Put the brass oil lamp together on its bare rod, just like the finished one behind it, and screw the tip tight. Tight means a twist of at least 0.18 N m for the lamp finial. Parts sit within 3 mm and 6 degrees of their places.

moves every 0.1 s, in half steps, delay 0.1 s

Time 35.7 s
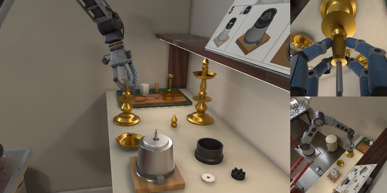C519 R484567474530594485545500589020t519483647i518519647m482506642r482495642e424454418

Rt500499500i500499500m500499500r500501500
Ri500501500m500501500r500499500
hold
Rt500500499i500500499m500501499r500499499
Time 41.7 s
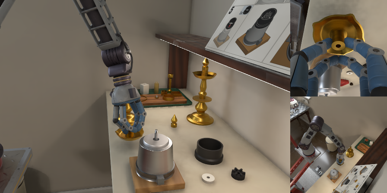C519 R491589424522594474576500565017t519483646i518516646m482505642r482494642e436452405

R498476508500498500500
R499454516500494500500
R497428526500490500500
R496408534500488500500
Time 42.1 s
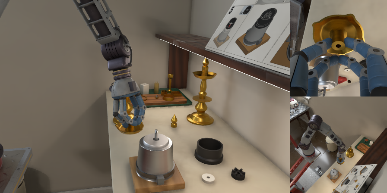C519 R491582427523594475574500567017t519483646i518516646m482505642r482494642e433450404

R494398536500486500500
R496396536500486500500
R496394538500486500500
R496394538500486500500
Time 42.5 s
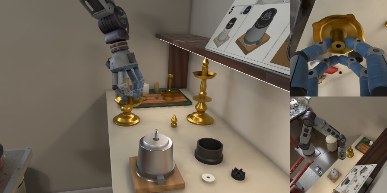C519 R490560435526594477566500575017t519483646i518516646m482505642r482494642e422444397

R496396538500486500500
R496398542498486500500
R493406554498480500500
R492418567500476500500
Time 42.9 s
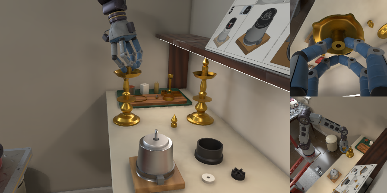C519 R488536446529594481555500583017t519483646i518516646m482505642r482494642e413440392

R490446583500470498500
R491480595500464498500
R489516595500464500500
R491536585500468500500
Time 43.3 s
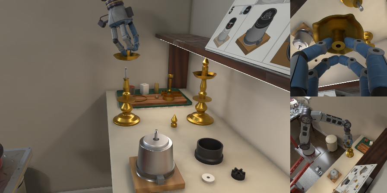C519 R486529463534593487536500593017t519484646i518516646m482505642r482494642e413441396

R493538564500476500500
R496526542502484500500
R497514520
R498504506500498500500
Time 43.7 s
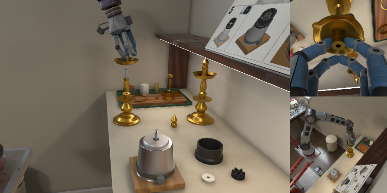C519 R485536475535593493521500598017t519484646i518516646m482505642r482494642e415444404

hold
R500498498
hold
R500504500
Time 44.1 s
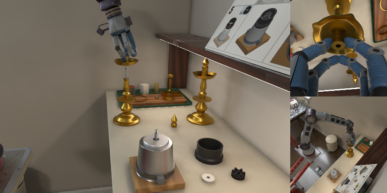C519 R485536475535593493521500598017t519484646i518516646m482505642r482494642e416445405

R500508500500500502500
R500510500500500504500
R500508500
R500508500
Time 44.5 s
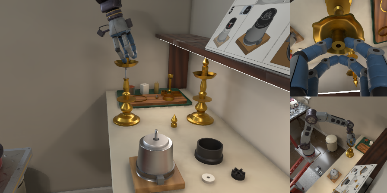C519 R485539475534594493521500598017t519484646i518516646m482505642r482494642e416445406

R500508500
hold
hold
hold
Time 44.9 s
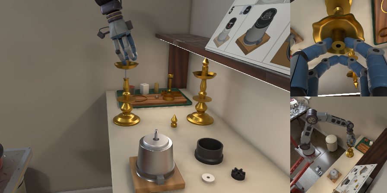C519 R485540475534594493521500598017t519484646i518516646m482505642r482494642e417445406

R500516500
R500534500
R500540500500500502500
R500532500
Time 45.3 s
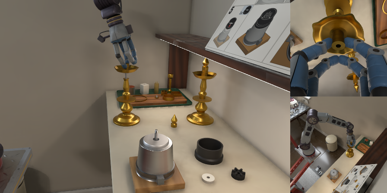C519 R485546475533594493521500598017t519484646i518516646m482505642r482494642e418446408

R500524500
R500518500
R500510500
hold
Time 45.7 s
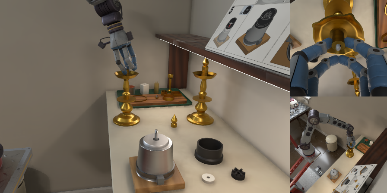C519 R485550475533594493521500598017t519483646i518516646m482505642r482494642e419447409

hold
Rt500509497i500487495m500494497r500507497
R500500500t500499500i500499500m500499500r500501500
Ri500501500m500501500r500499500
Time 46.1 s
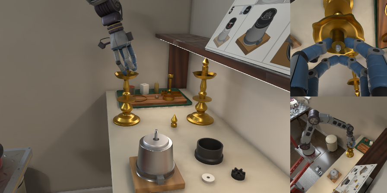C519 R485550475533594493521500598018t519483647i518517647m482506642r482494642e419447409

hold
Rt500500499i500501500m500501500r500499500
Rt500499500
Rt500495499i500504499m500505500r500495500
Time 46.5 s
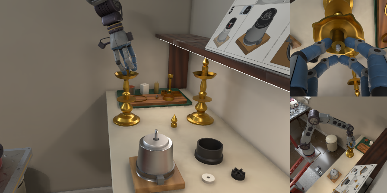C519 R485550475533594493521500598022t519481646i518519647m482508643r482492643e419447409

Rt500491500i500508499m500514502r500486502
R500482500i500508500m500516503r500484503
R502460500500498500500t500496500m500514503r500486503
R520448495500490502500m500508502
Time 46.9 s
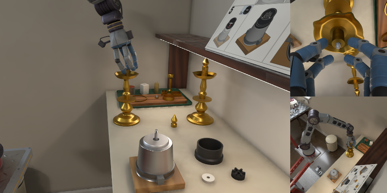C519 R485547475533594493521500598037t519473646i518526646m482520645r482480645e419447409

R543452488500480502500m500504501r500496501
R567482480500472504500t500500501m500502501r500498501
R579522478500468504500
R583556478500470504500r500499500
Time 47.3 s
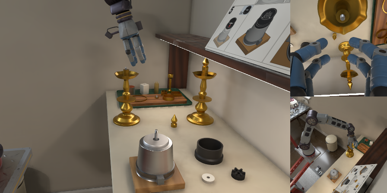C519 R496541473532595498504500600038t519473646i518527647m482526646r482474647e420446405

R577570478502474504500m500501500
R571582480500478502500
R565584482500480502500
R559588485500482502500
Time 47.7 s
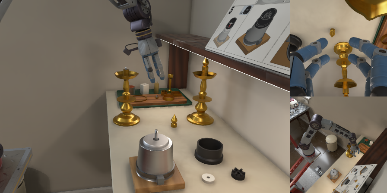C519 R514559468528596505483500599038t519473647i518527647m482527647r482473646e436453408

R557590483500484502500
R555588483500486500500
R553582485500488500500
R542566490500490500500
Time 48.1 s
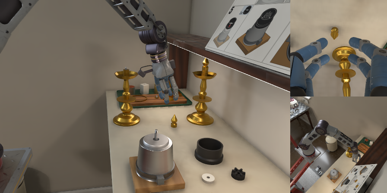C519 R526578465527596508473500596038t519473647i518527647m482527647r482473646e449463412

R530546492500492500500
R514522495
R504508498
hold
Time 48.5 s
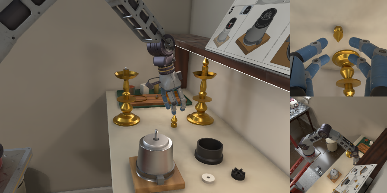C519 R530585464526596509469500595038t519473647i518527647m482527647r482473646e453467413

R500500500
R500502500t500502500i500499500m500499500r500501500
R506516502t500503499i500497499m500497499r500503499
R510536503t500507498i500490498m500490498r500509498
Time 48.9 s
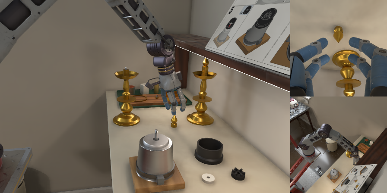C519 R530585464526596509469500595037t519474647i518527647m482527647r482473646e453468413

R514550505t500501500i500499500m500499500r500501500
R514554505m500501501
R512546503
R510534503502498500500
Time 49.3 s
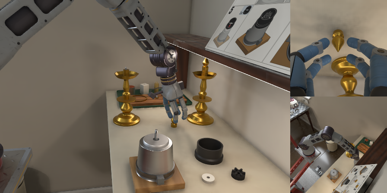C519 R533596465526596508470500595032t519476647i518524646m482524646r482476646e458474416

R506518502
hold
hold
hold
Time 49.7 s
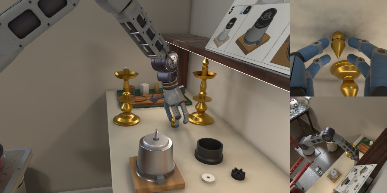C519 R534599465526596509469499595033t519475647i518525646m482525647r482475646e460477417

Rt500503500i500498500m500497500r500502500
R500502500t500507500i500494500m500493500r500505500
Rt500510500i500491500m500490500r500509500
Ri500489500m500489500r500511500
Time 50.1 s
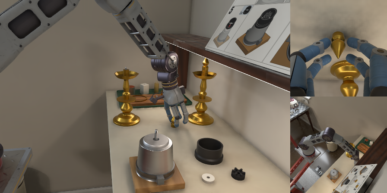C519 R534599465526596509469499595026t519480647i518522646m482521647r482478646e460477417

Rt500500499i500495500m500494500r500506500
Rt500498500i500501500m500496500r500504501
Rt500505498i500495498m500496498r500502499
R500498500t500509498i500490496m500492496r500507497
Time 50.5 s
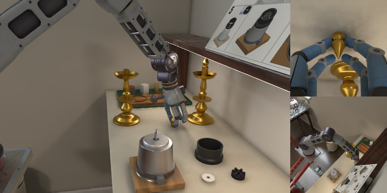C519 R534599465526596509469499595020t519482647i518518647m482513647r482486647e460477417

R500484500
R500470500i500491497m500495498
R500464500t500507498i500490497m500496499r500504499
R500468500t500508497i500488496m500496499r500504499
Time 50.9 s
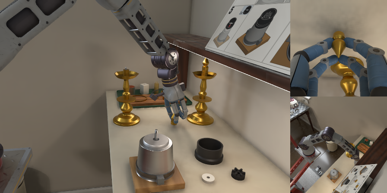C519 R534594465526596509469499595014t519486646i518516646m482506643r482492644e459474416

R500480500t500509497i500487495m500495498r500506498
Rt500510496i500485494m500493497r500507497
Rt500511496i500484494m500492497r500508497
Rt500512495i500482493m500491496r500509496
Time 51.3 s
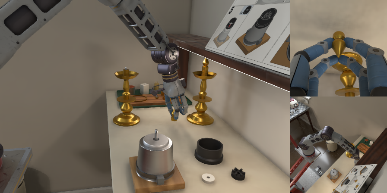C519 R534592465526596509469499595013t519486646i518515646m482505643r482493644e458473415

R498496500t500513495i500481493m500490496r500510496
R492480502500494500500t500514494i500480492m500489495r500511495
R486460505500486500500i500480491m500488494r500512494
R478436507498478502500
